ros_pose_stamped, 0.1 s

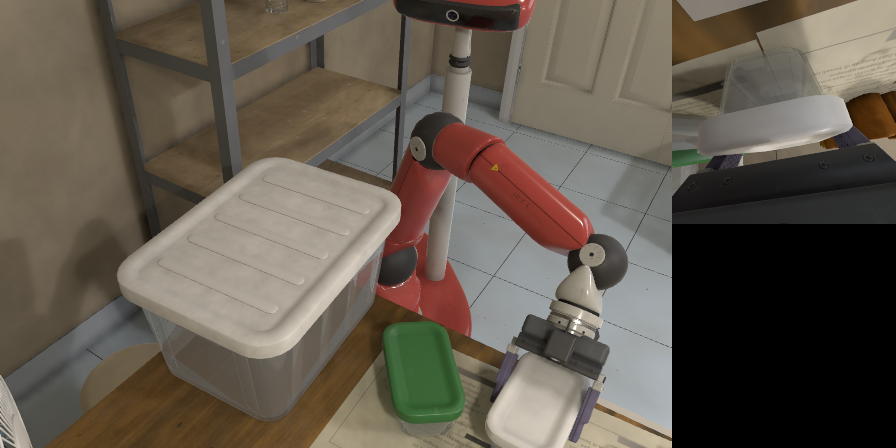R 618 54 44, 52 -51 -68, 69 72 0, 97. Camera 1093 -298 761, -79 14 -60, 17 98 -1
pose: {position: {x: 0.6181, y: 0.0540, z: 0.0436}, orientation: {x: 0.343, y: 0.851, z: -0.150, w: 0.369}}
gripper: {position: 0.0974}

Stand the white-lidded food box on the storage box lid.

pose: {position: {x: 0.6184, y: 0.0539, z: 0.0497}, orientation: {x: 0.343, y: 0.851, z: -0.151, w: 0.369}}
gripper: {position: 0.0875}
